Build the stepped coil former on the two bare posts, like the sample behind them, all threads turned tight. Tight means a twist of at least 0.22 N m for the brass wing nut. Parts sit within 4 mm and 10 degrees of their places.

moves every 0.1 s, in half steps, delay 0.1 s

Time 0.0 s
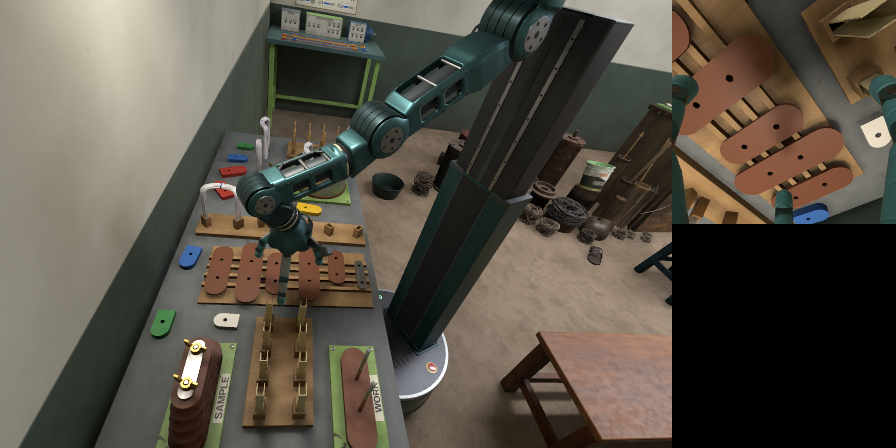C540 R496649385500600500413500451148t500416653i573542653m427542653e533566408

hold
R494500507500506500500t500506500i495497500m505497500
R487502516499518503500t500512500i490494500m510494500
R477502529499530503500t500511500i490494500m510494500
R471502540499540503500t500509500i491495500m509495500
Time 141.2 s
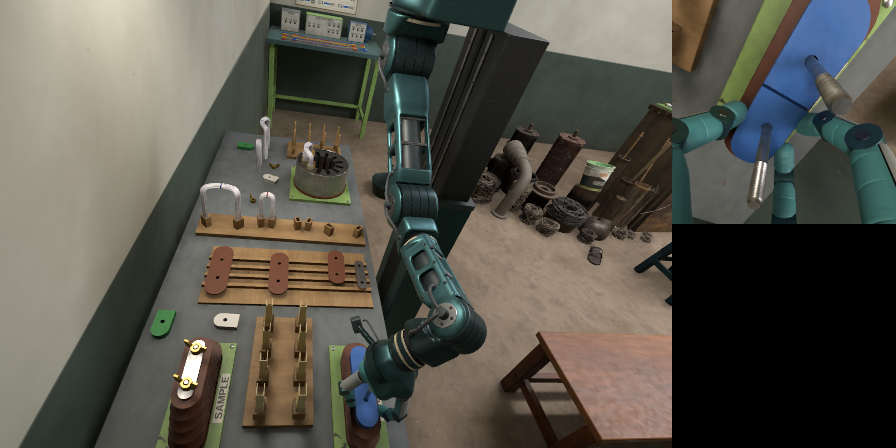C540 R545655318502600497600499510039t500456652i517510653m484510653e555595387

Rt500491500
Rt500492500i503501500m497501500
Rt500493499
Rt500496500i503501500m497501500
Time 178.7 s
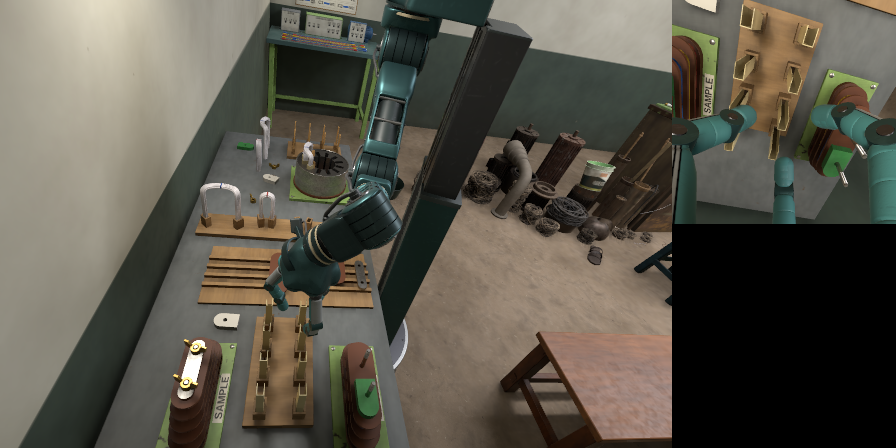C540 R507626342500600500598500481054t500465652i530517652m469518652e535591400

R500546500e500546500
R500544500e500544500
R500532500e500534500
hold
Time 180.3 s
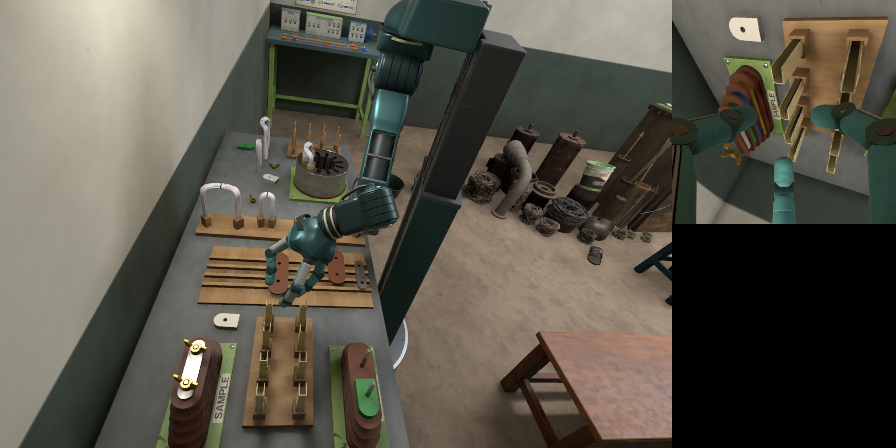C540 R496630360457581461580515442054t500465652i530517652m469518652e542627424

R472478576453538534500
R472476576453538534500
R473478578453538534500
R473478578451538534500
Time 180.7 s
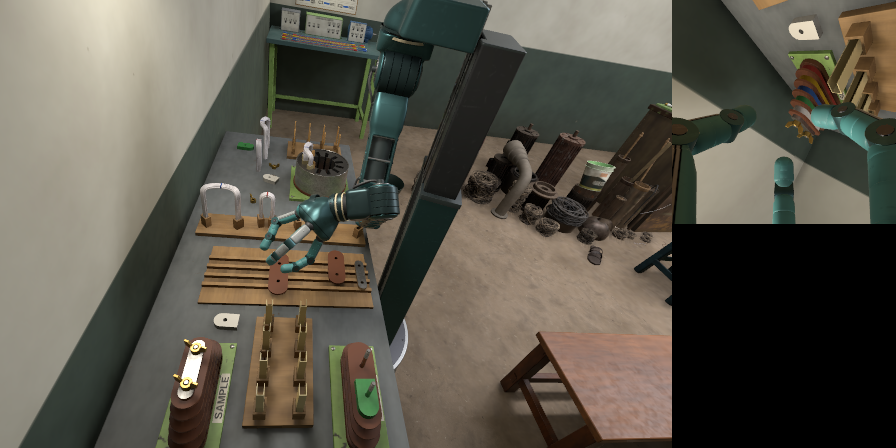C540 R489624376428551453557506418054t500465652i530517652m469518652e545636441

R473476579451538534500
R472476582450536532500
R473478584450536532500
R473478584451538534500
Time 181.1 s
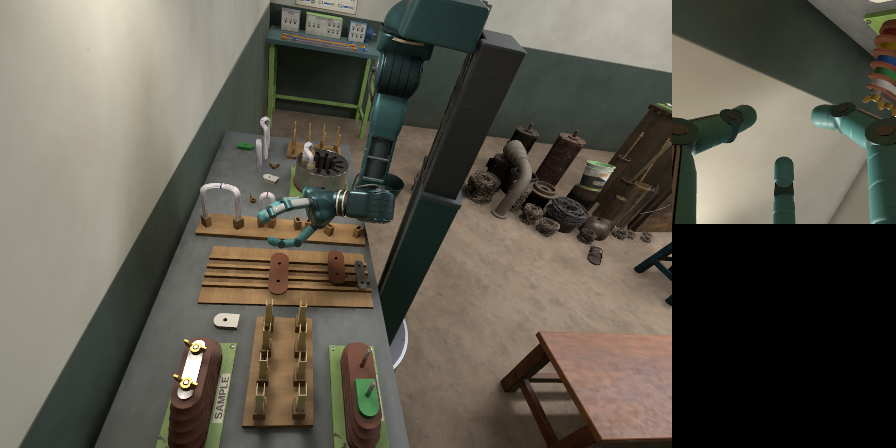C540 R482618394408515463535485408054t500465652i530517652m469518652e547640456

R475478583451538534500
R476478585451536534500
R476480585451536534500
R476480585451536534500
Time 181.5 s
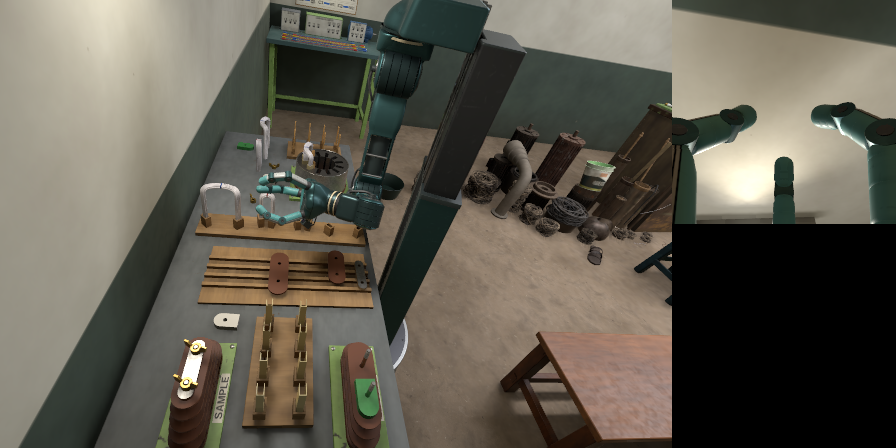C540 R476613413402482490517458411054t500465652i530517652m469518652e547641464

R474480588452536536500
R474484588452536536500
R474484588452536536500
R474486588452534536500
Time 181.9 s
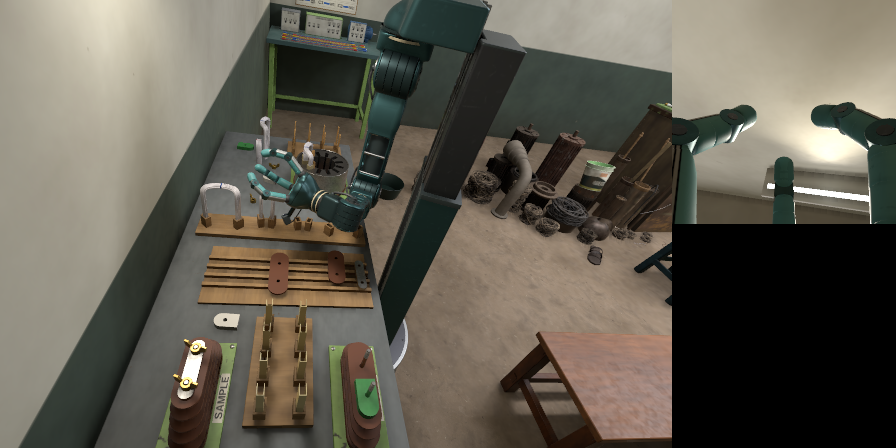C540 R471608433412459526511432427054t500465652i530517652m469518652e546641464

R474486588452534536500
R473488588454536535500
R473490588454536535500
R473494588452536536500
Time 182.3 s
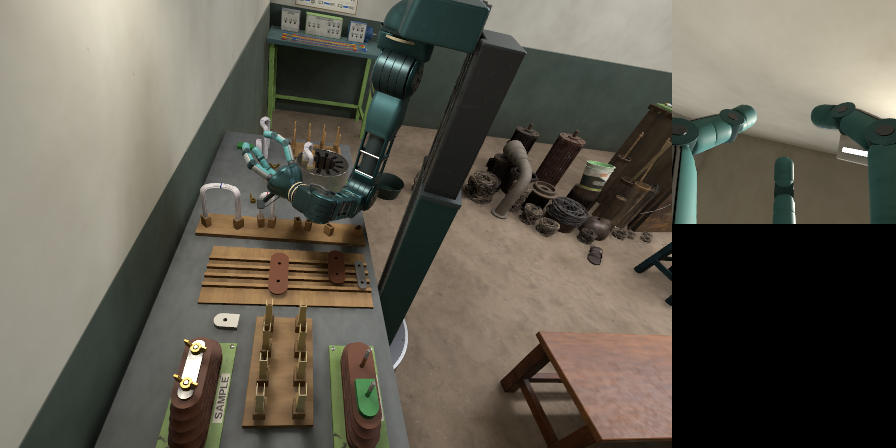C540 R466605454436454561516414451054t500465652i530517652m469518652e541640460

R474496588454536535500
R473496590454536535500
R473500590454536535500
R471502591454536535500
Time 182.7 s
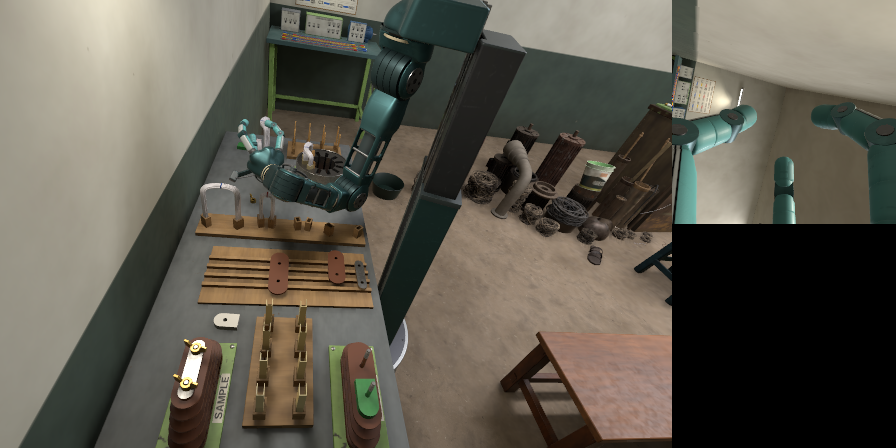C540 R461605474468467589530408476054t500465652i530517652m469518652e530638456

R471504591455538537500
R471508591455538537500
R471512591455536537500
R470514592455536537500
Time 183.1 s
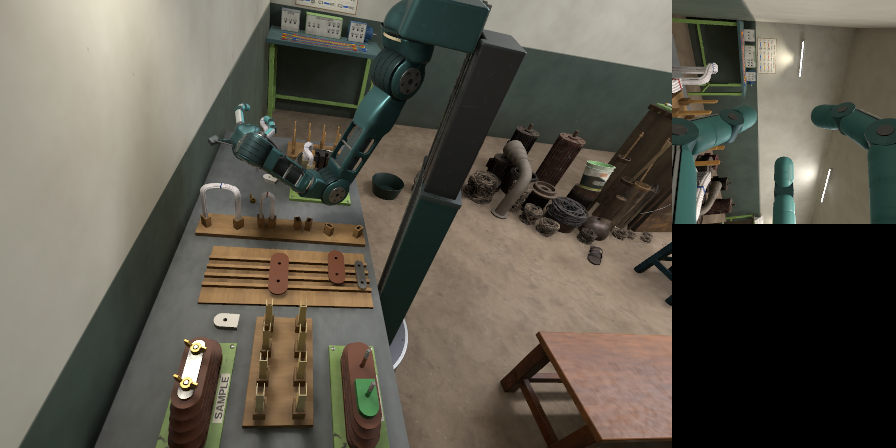C540 R455608494501495600552415495054t500465652i530517652m469518652e514633457

R470518592456536537500
R470522593456536537500
R470526593456538537500
R470528592457538538500
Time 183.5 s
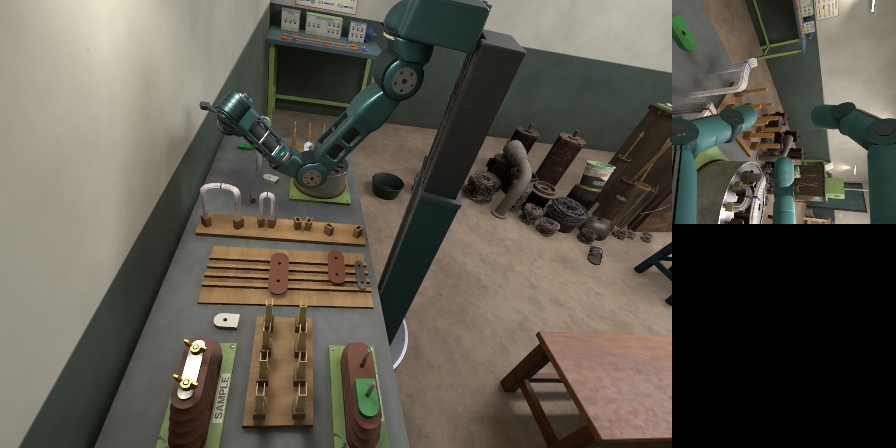C540 R449614513526531592573432502054t500465652i530517652m469518652e499625466

R468534592457538538500
R468540592457536538500
R468546594457538538500
R467554595458538540500
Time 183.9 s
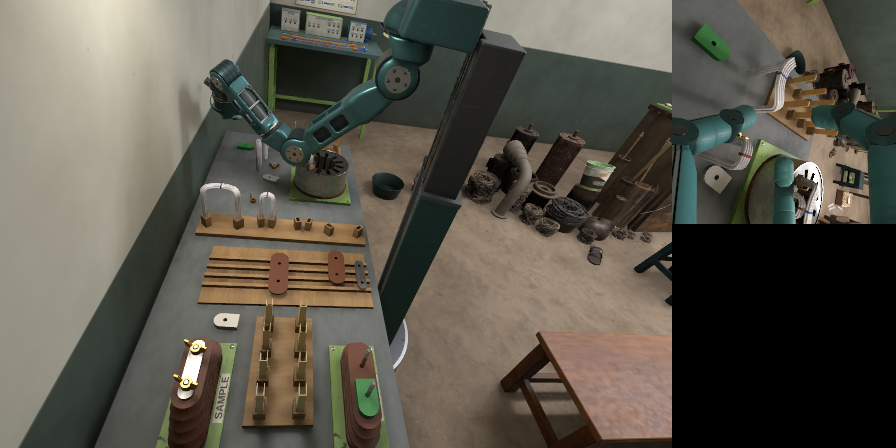C540 R443623533536565567589455496054t500465652i530517652m469518652e490617483

R466562593460538540500
R468570592460538541500
R473574590461538543500
R480574585464536540500
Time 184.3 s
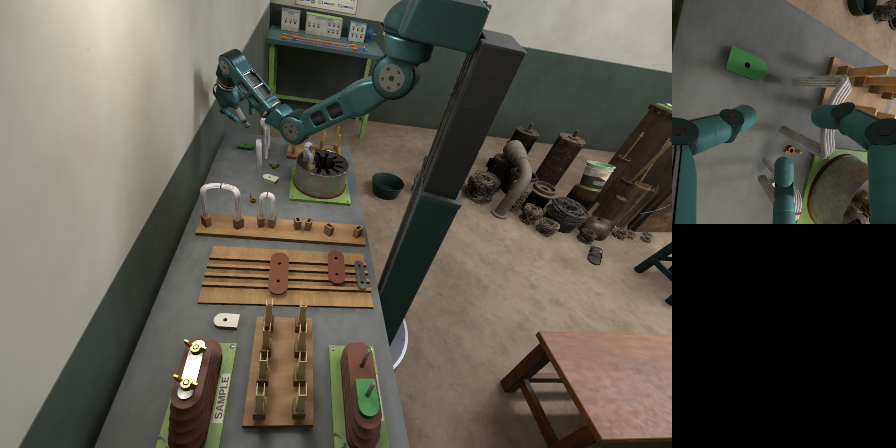C540 R436638552528590533595478479054t500465652i530517652m469518652e490610501

R488548552478522526500
R494520517
hold
hold
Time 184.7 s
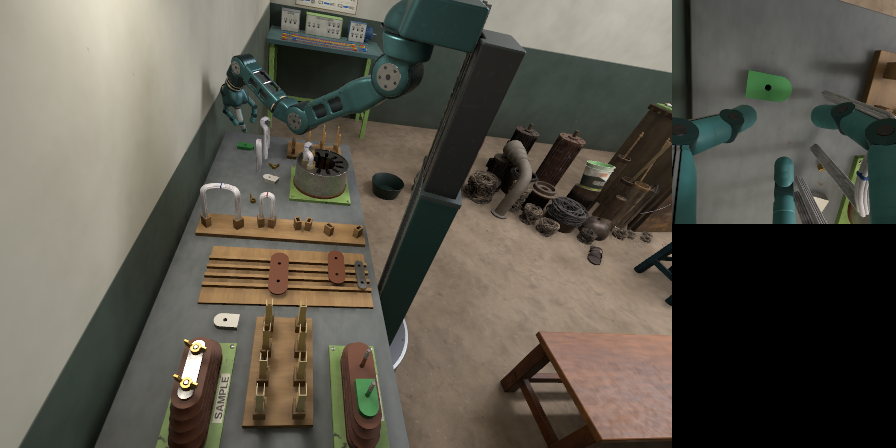C540 R434645558520596521595487471054t500465652i530517652m469518652e491608507

hold
hold
hold
hold
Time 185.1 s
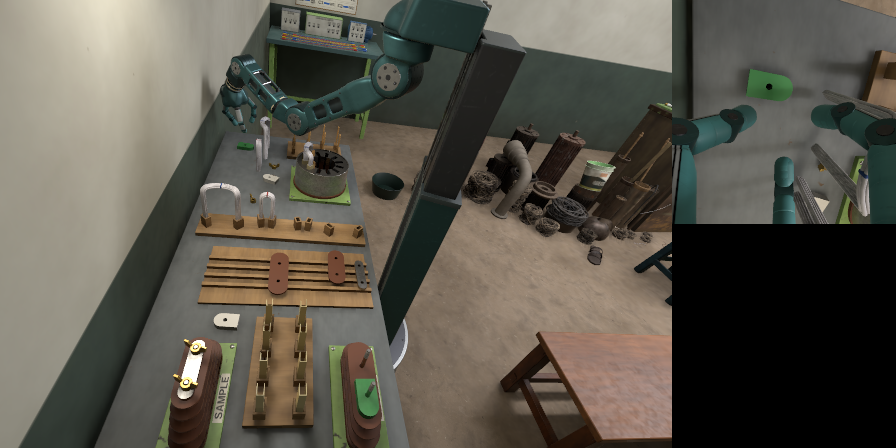C540 R434645558520596522595487471054t500465652i530517652m469518652e491609507

R502500499
hold
hold
hold
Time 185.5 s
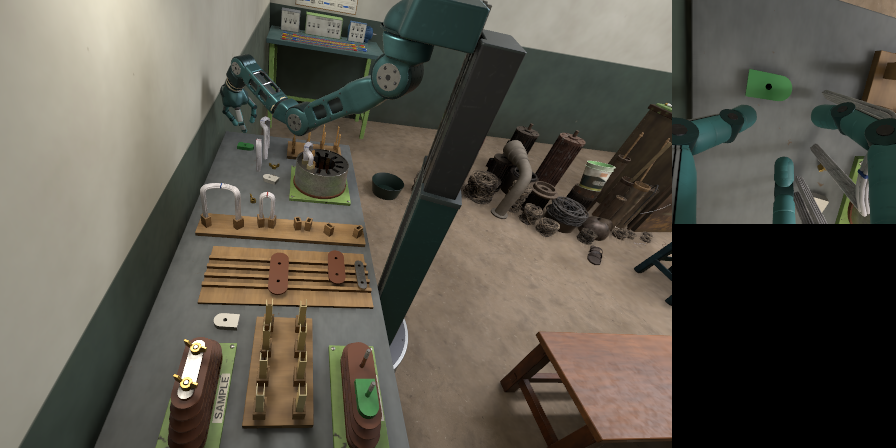C540 R434645558520596522595487471054t500465652i530517652m469518652e492609507

R497536536485518517500
R494570567472534533500
R497568570472534533500
R498546550480524525500
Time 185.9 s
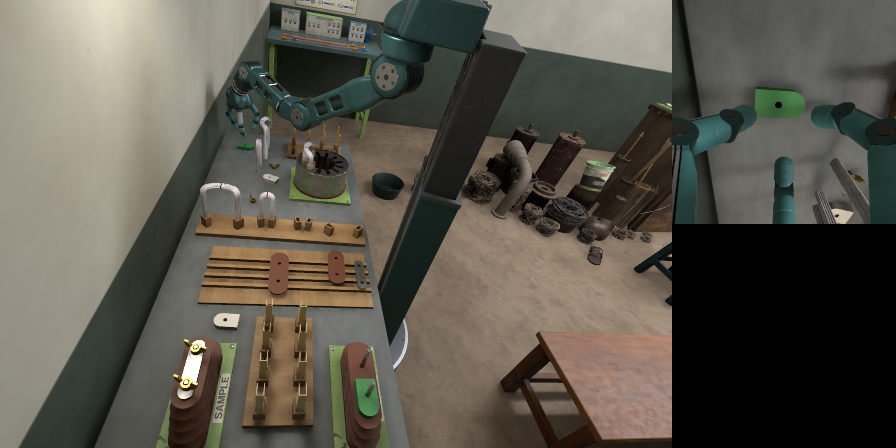C540 R433655568507600505590496456054t500465652i530517652m469518652e495606515

R499522524491512514500
R500508504498504507500
hold
hold
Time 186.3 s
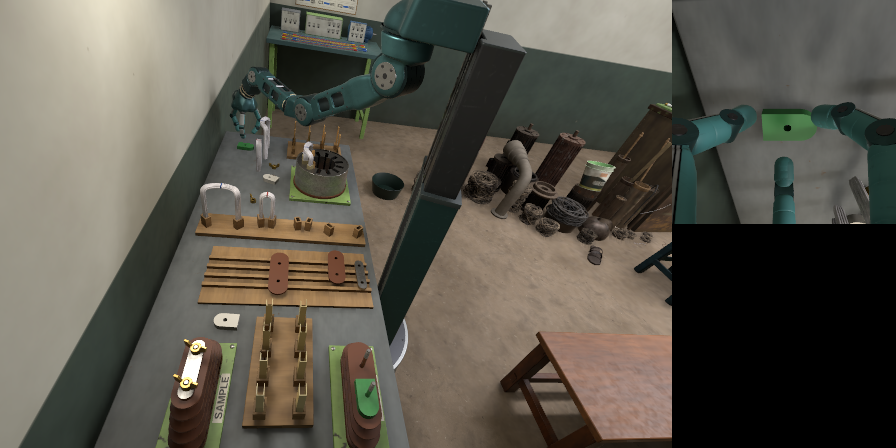C540 R432658571500600500587500451054t500465652i530517652m469518652e497605518

Rt500504501i498499501m495503501
Rt500503501m494503501
Rt500504501i498499501
Rt500505500i497498500m495503500
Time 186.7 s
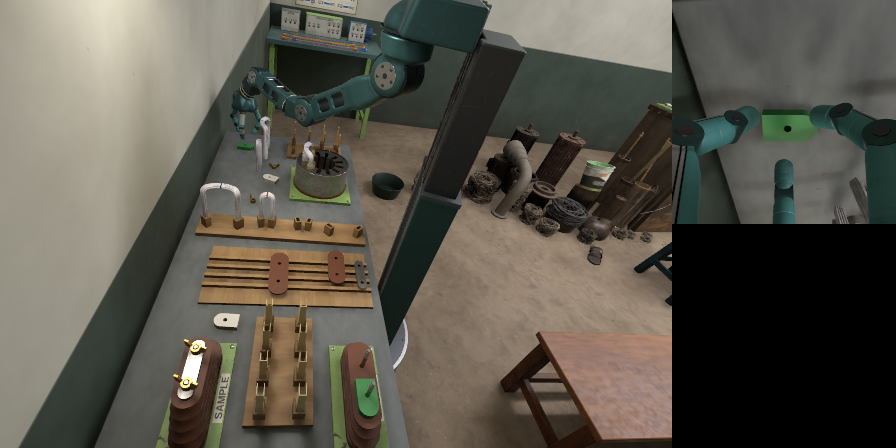C540 R432658571500600500587500451054t500468653i529517653m465520653e497606518

Rt500506500i497498500
Rt500506499i496498500m496502500
Rt500506499i496498500m496502500
Ri496498500m496502500
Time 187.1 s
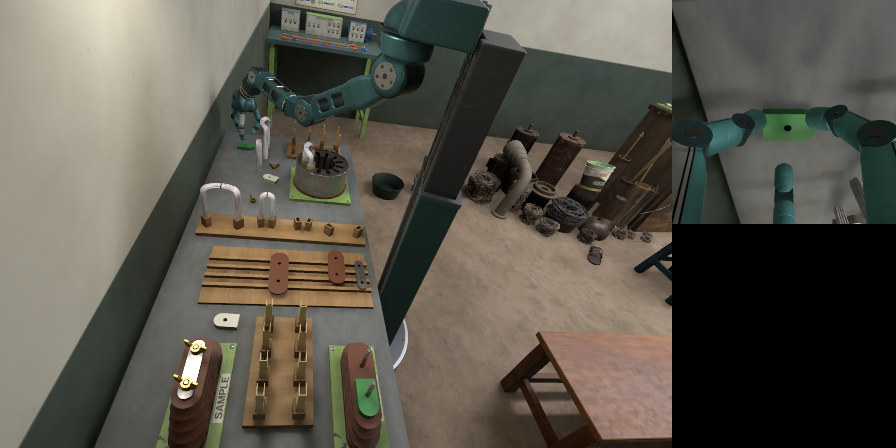C540 R432658571500600500587500451049t500476653i525514653m460523653e497606518

Ri496498500m496502500
Ri496498499
Ri496498499
hold
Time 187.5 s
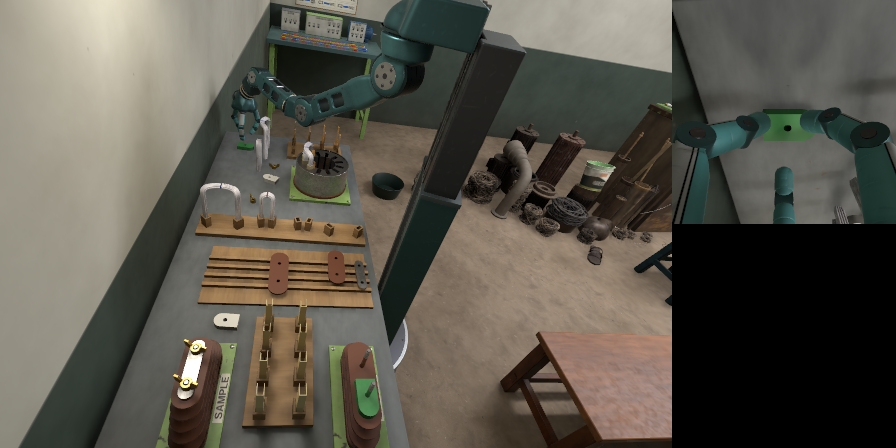C540 R432658571500600500587500451047t500478652i520512653m457525653e497606518

R500504500
R501528497
R501552497
R501550497
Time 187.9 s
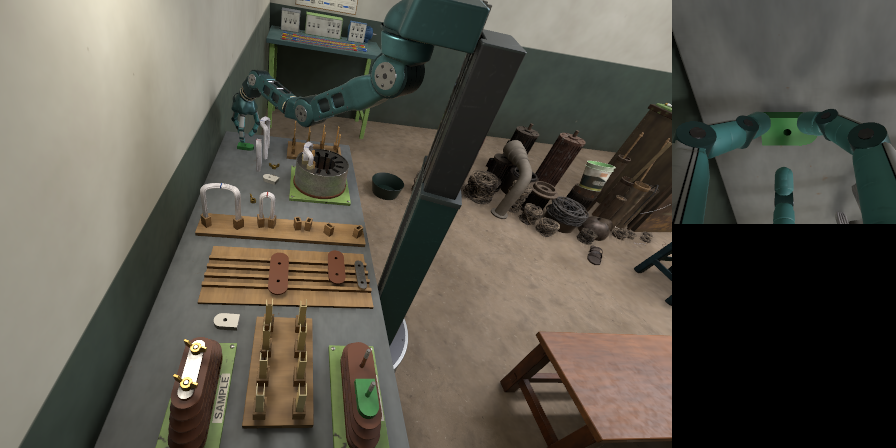C540 R432664570500600500587500451046t500478652i519511652m457525653e497606517

R500534500500500500500
R500524500
R500516500
R500510500
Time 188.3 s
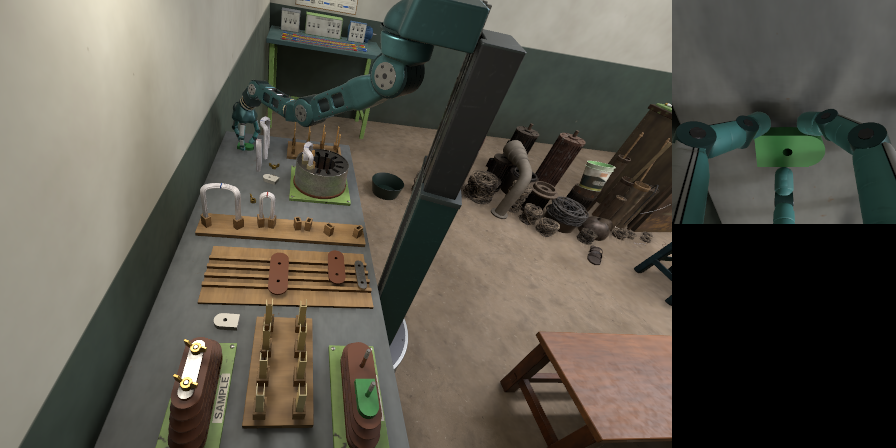C540 R432670570500600500587500451046t500478652i519511652m457525653e497606518

hold
hold
Rm508496499
hold
R500500500
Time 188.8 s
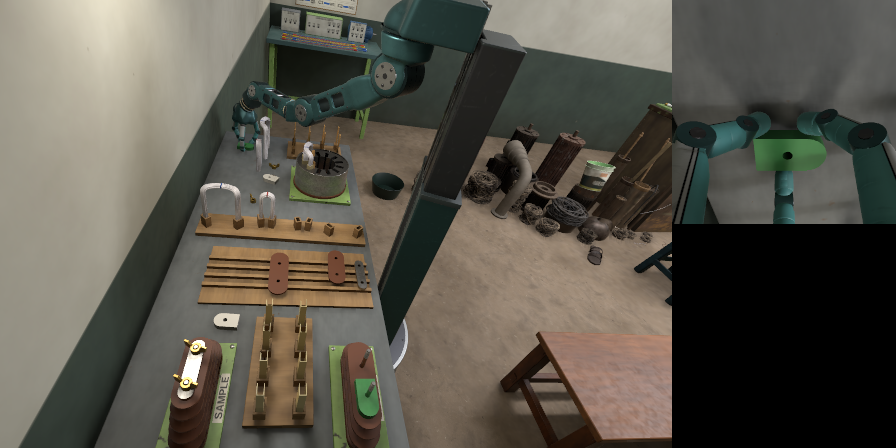C540 R432670570500600500587500451044t500478652i519511652m460523652e497606518

Rm503498500
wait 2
Rm502499500
Rm504498500
Rt500501500m504497499
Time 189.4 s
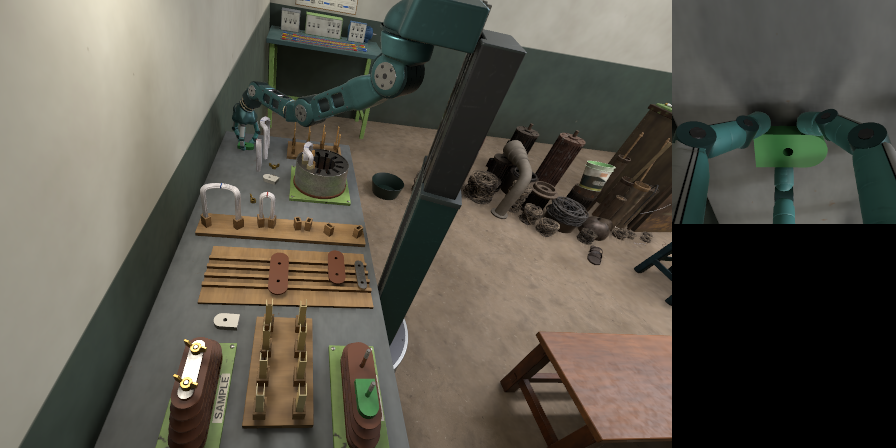C540 R432670570500600500587500451040t500478652i519511652m465520652e497606518

hold
Rt500502500m504498499
hold
R499496498t500503499
R500474489504498494500i499499500
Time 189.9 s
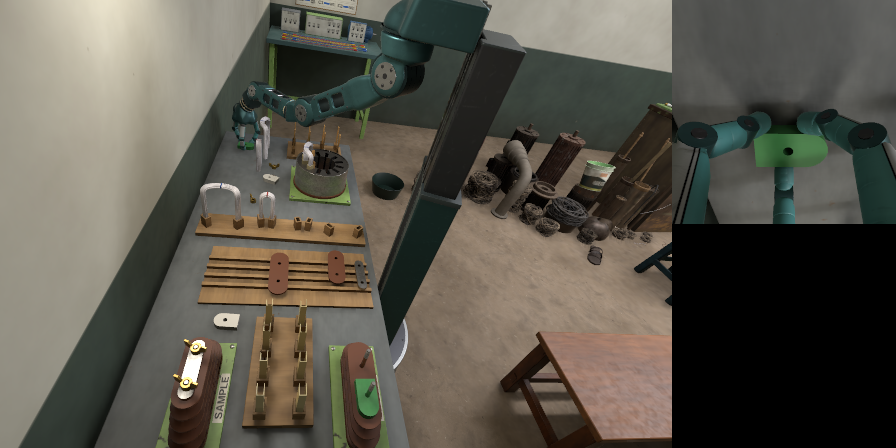C540 R432670570500600500587500451039t500478653i519511653m465520652e497606518

R499448475510496487500
R495424448522492479500
R497410426531490470500
R503404415536490466500
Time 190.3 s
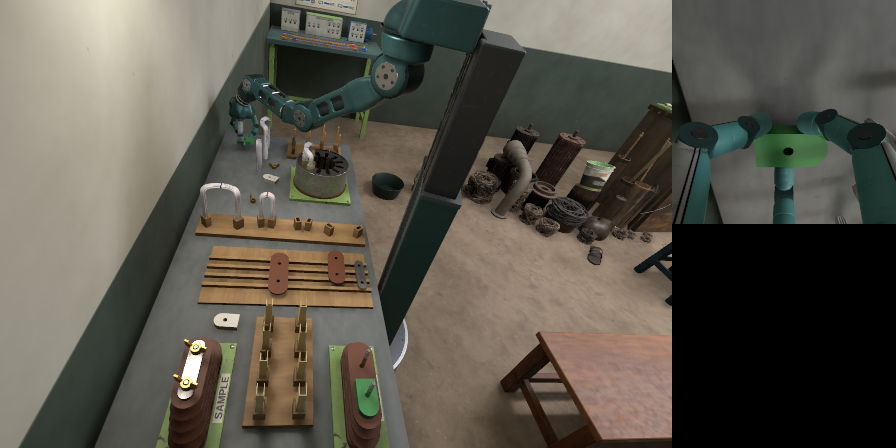C540 R432658563511599512589496455039t500479653i519511653m465520652e494611508

R510406412537492464500
R521410412538492466500
R527412410540492465500
R535420409540494465500
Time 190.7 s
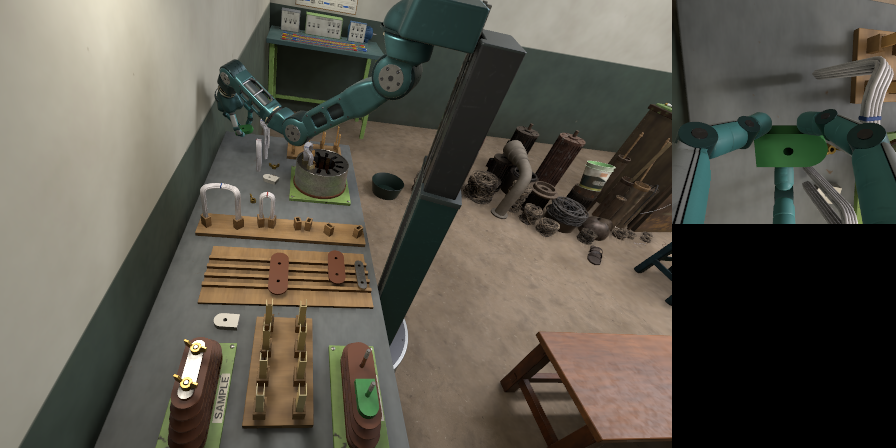C540 R436638545531586540590487458039t500479653i519511653m465520652e489614491

R538422405540494465500
R542426404542494464500
R545430403544496463500
R547434402544498463500
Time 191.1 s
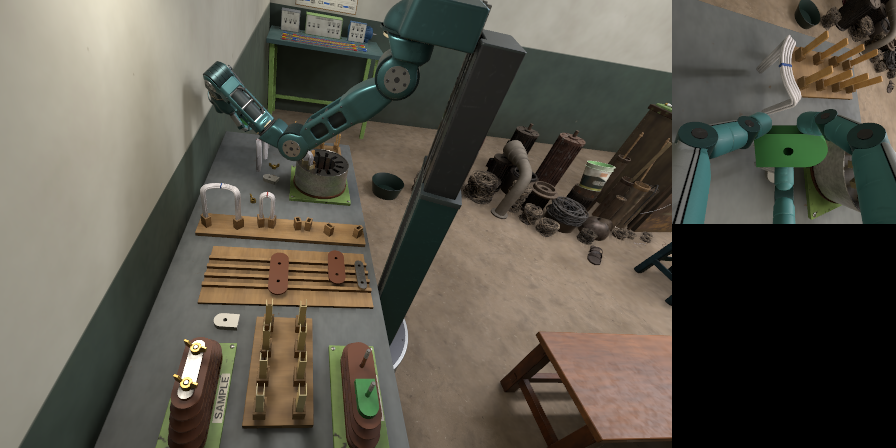C540 R445621526547561564588479457039t500479653i519511653m465520652e490618474

R547438402544498463500
R551440400545498463500
R553444400547500462500
R553448400547502462500
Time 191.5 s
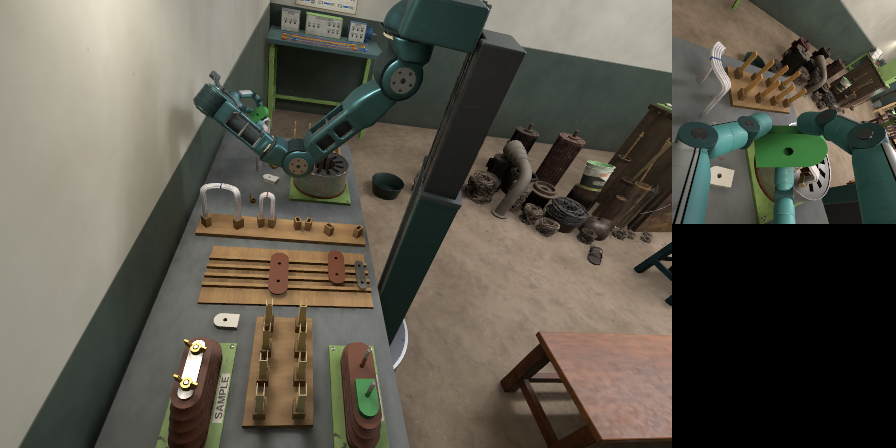C540 R456607506556524579582473450038t500479653i519511653m465520652e496622460

R554452397547502462500
R555456399547504462500
R556458396550504463500
R558460395550504463500
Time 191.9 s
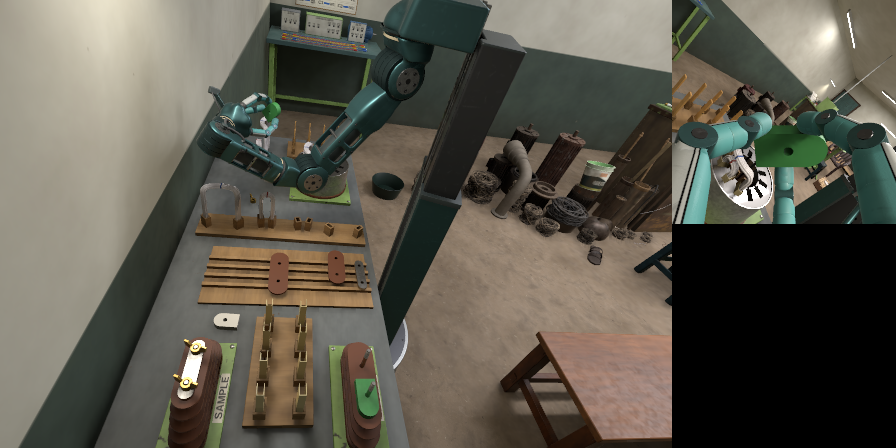C540 R468595484558481579574471439038t500479652i519511653m465520652e506627451

R558464395552506462500
R559468395554508462500
R559472395554508463500
R559476395556510463500
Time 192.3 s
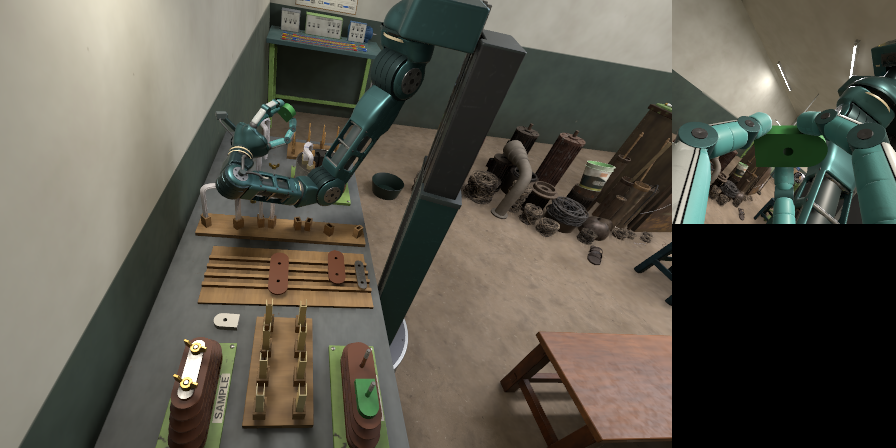C540 R481587461550440563565478427038t500479652i519511653m465520652e518633449

R561480394561510463500
R561484394563512462500
R560488397561512465500
R558494397562512467500
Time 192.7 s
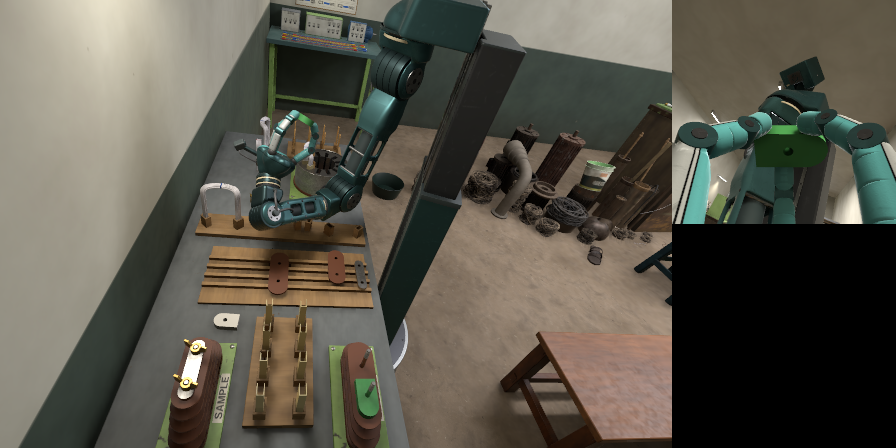C540 R494582438533410527556496417038t500479652i519511653m465520652e534638456

R556498398564514466500
R555502399565514468500
R555506401565514470500
R552508404565514470500
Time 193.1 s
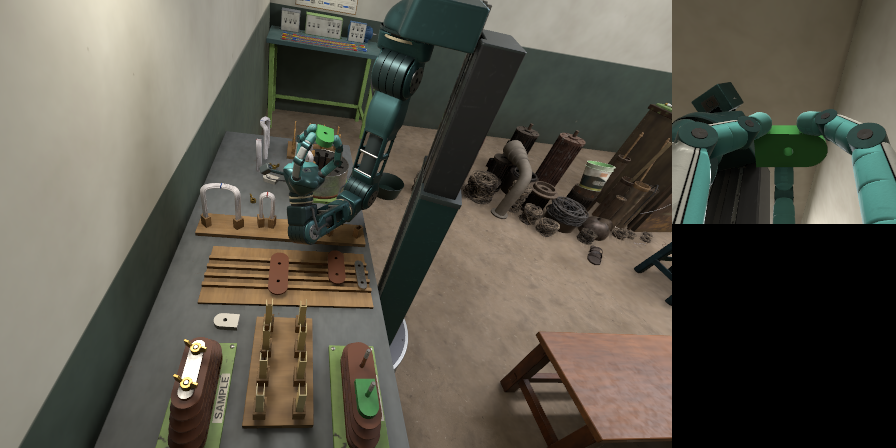C540 R506581416511402482551521416038t500479652i519511653m465520652e547641469

R551512405566514472500
R547518406567514474500
R546522409568514475500
R545526411568512477500
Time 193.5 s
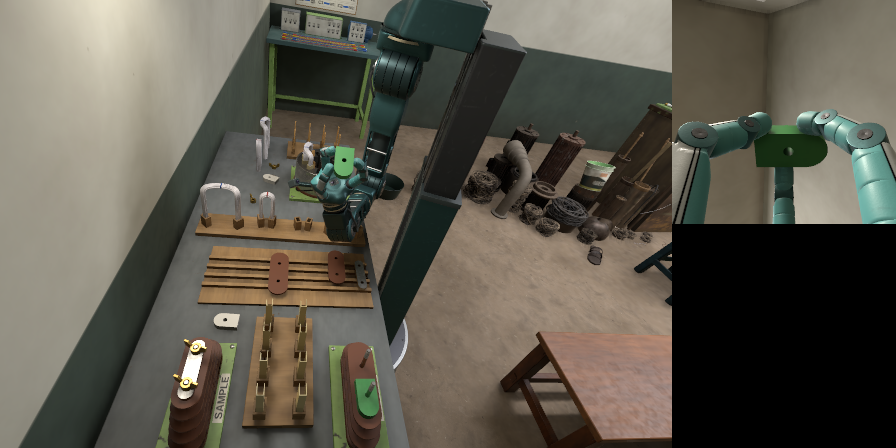C540 R517584395489421440550548427038t500479652i519511653m465520652e551640482

R543530412569510479500
R538534416570510481500
R536536421569508484500
R533538427566504487500
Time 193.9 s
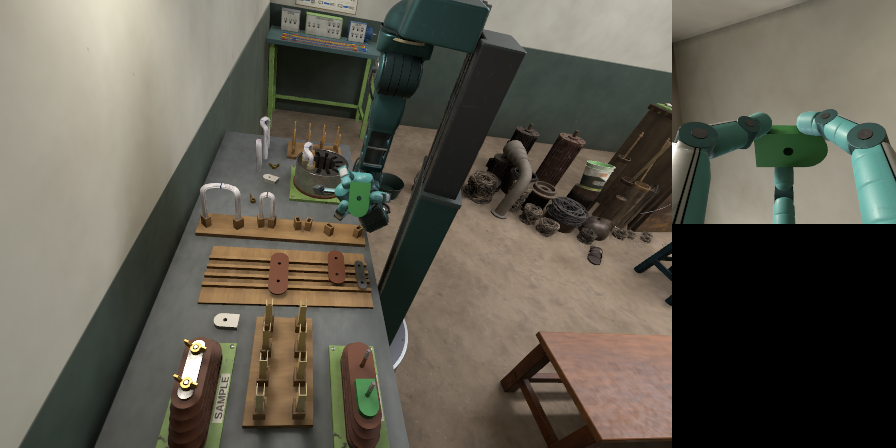C540 R525590377473460412554570452038t500479652i519511653m465520652e547640483

R531540432563502490500
R528542435564500492500
R523544437564496492500
R519546439566494493500
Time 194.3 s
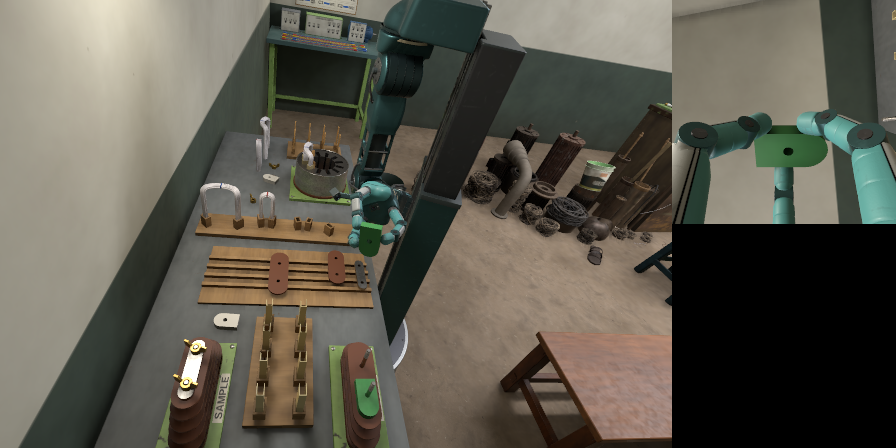C540 R531600363470506405559580486038t500479652i519511653m465520652e548641471

R517548440569492494500
R515550440571488494500
R511550442569486494500
R508540456557486497500
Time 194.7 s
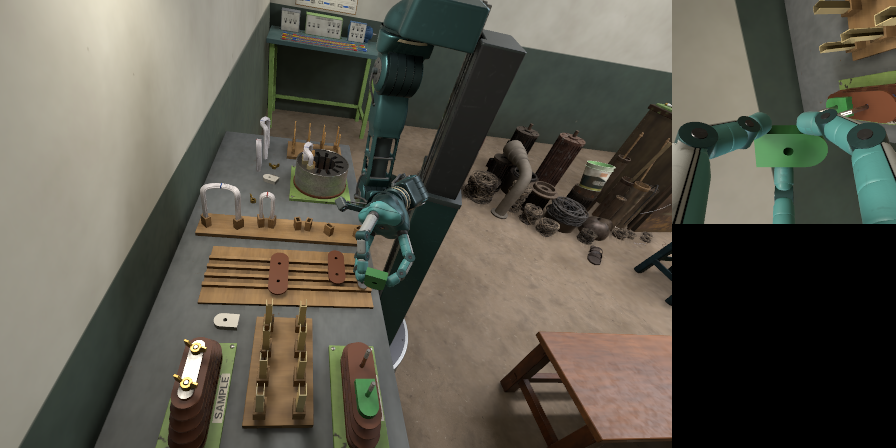C540 R534611350478551417562573529038t500479652i519511653m465520652e551638448

R505520479532490498500
hold
hold
hold
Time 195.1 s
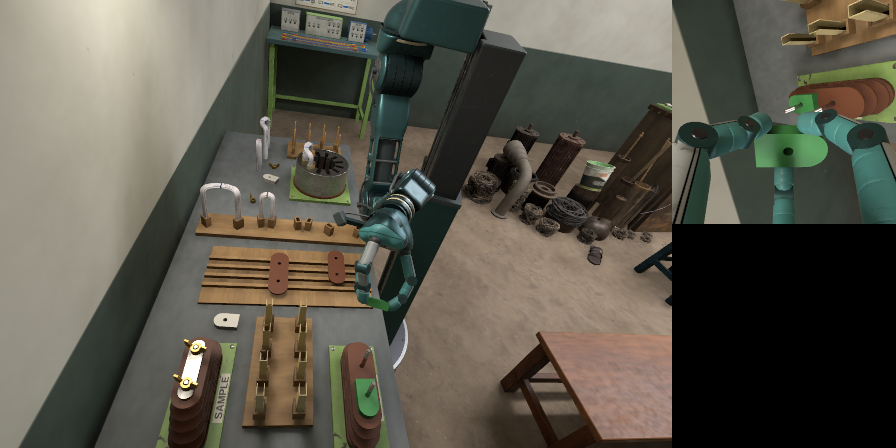C540 R535616346482567428561565546038t500479652i519511653m465520652e551636441

hold
hold
R499500498
R499500498
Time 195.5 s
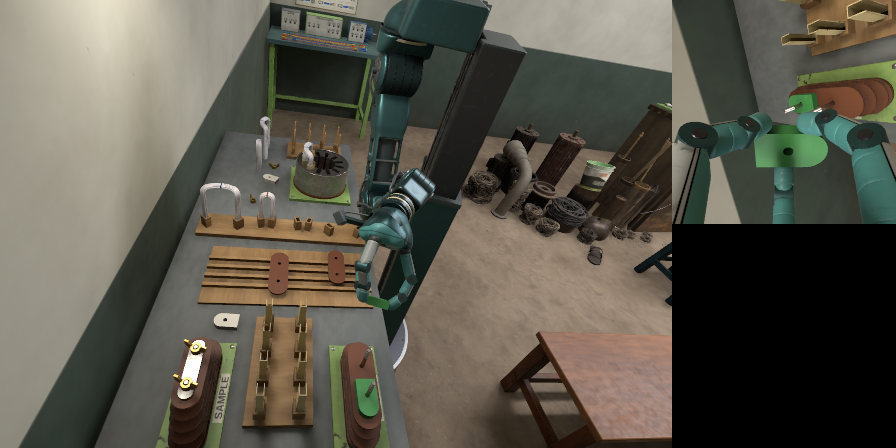C540 R535616346483567428561565546038t500479652i519511653m465520652e551636442

hold
hold
R500518478527492498500
R501538459554484496500
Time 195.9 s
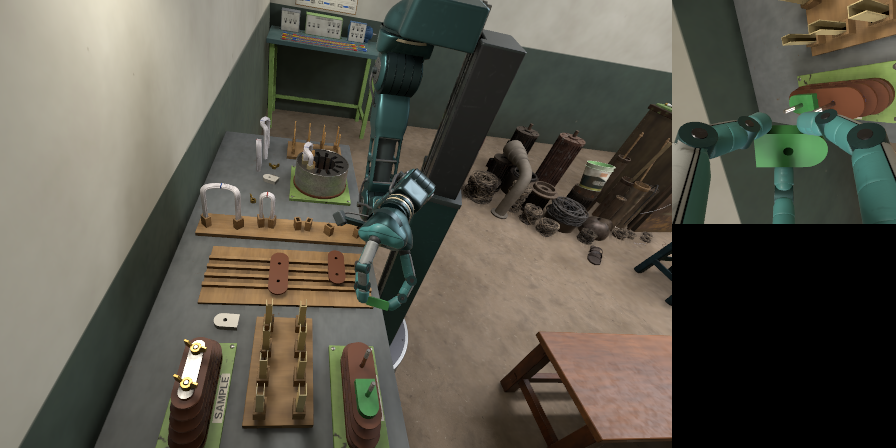C540 R535617346483569429561564548038t500479652i519511653m465520652e551634438

R502546450567480495500
R501546452566478493500
R498542458564476494500
R498540462562478493500
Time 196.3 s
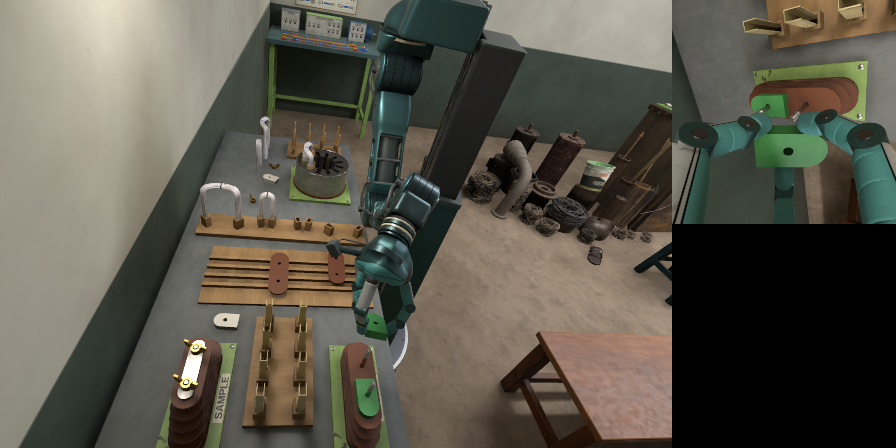C540 R536627336494595468552530580038t500479652i519511653m465520652e548620415

R497532471549482494500
R499522481533488496500
R499512492516494498500
hold
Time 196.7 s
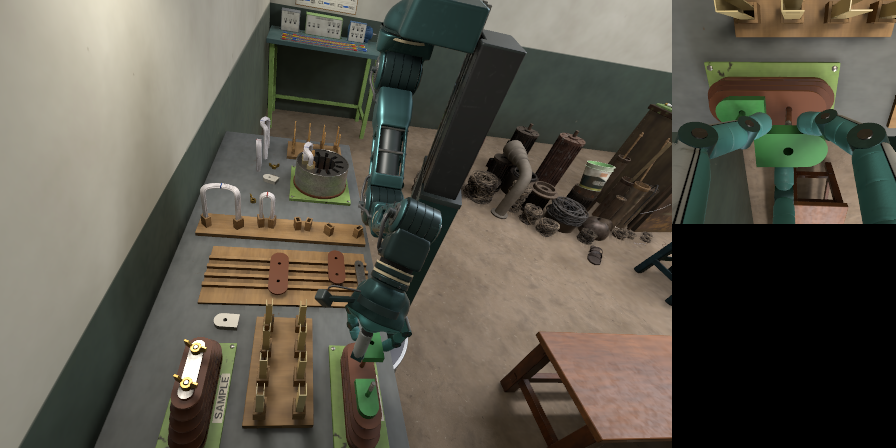C540 R536634331499600500543500590038t500479652i519511653m465520652e546609404

R501500502
hold
hold
hold
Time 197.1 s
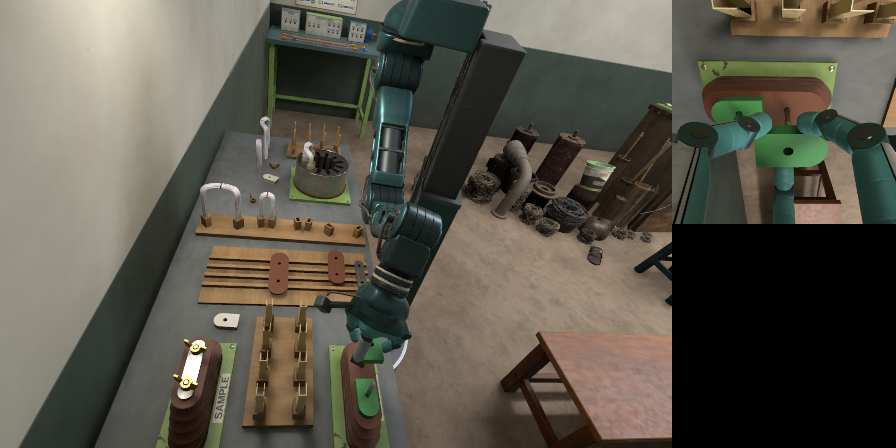C540 R536634332500600500542500591038t500479652i519511653m465520652e546609404

R500504500
R500508500499500503500
R501512502
R501512502
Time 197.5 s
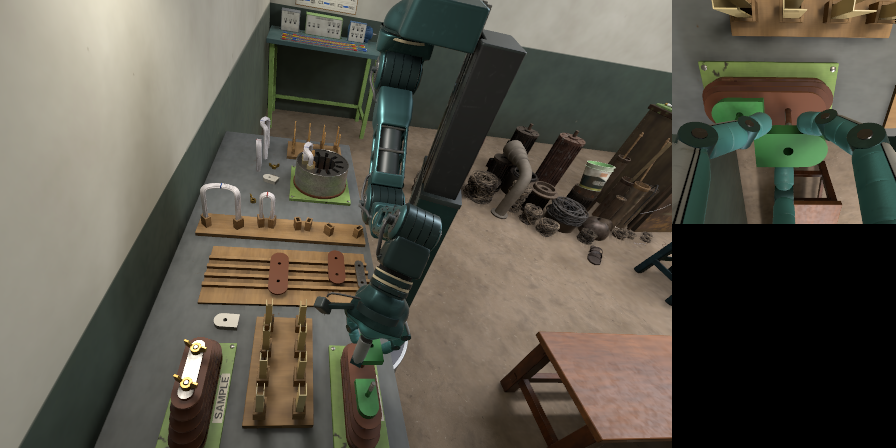C540 R536635331499600500542501591038t500479652i519511653m465520652e546610405

R500510500
R500508500
R500506500
hold
